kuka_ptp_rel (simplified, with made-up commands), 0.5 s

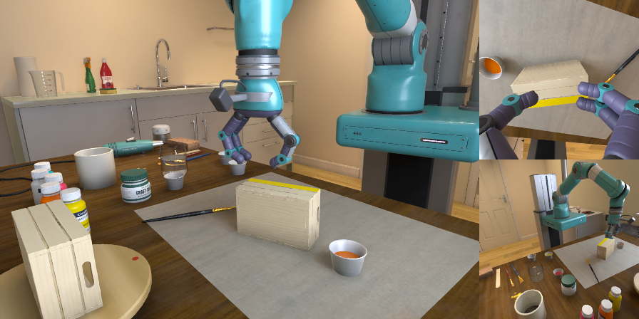R joints 4 52 69 -20 68 63, 555 -44 858, 1 -2 -100, 9 -100 2, 40, tips 0 -29 109, 10 25 109, -10 25 109. Torso joints 527. Camera 911 235 994, -72 -64 -27, -65 76 -3

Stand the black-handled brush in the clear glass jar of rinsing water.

PTP_REL {A1 11.33, A2 7.68, A3 -14.18, A4 -2.66, A5 6.54, A6 7.08}
GRIP(33.8)
SET_thumb({thumb_x 0.0, thumb_y 2.3, thumb_z -0.2})
SET_middle({middle_x 0.0, middle_y -1.1, middle_z -0.4})
